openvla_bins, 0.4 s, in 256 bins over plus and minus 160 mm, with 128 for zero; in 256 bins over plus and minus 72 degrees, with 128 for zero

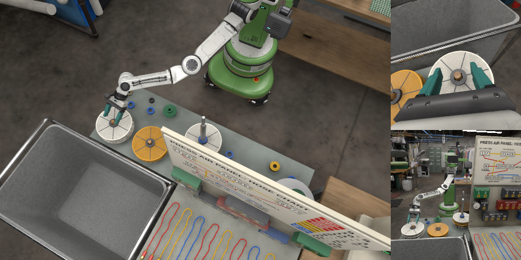R -445 -64 1546, -44 83 34, -82 -52 22, 67. Base. Camera 1548, -1 -37 -93

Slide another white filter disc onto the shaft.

126 141 151 128 127 126 73 128 128 128
